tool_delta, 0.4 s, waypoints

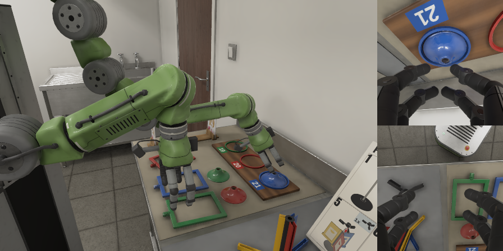R -37 368 459, 0 100 0, -30 0 95, 71, tips 18 -44 147, 18 44 146, -18 43 146, -18 -44 146. L 292 454 700, 53 85 -4, 8 -1 100, 28, tips 18 22 147, 18 -22 146, -18 -9 142, -18 10 142. Base. Camera 541, -1 40 92, 100 2 0

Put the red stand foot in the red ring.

R501500500500500500501t500500499i500500500m500500500r500500500 L625430444507533514510t500506500i500494500m500483504r500517504 B500500500
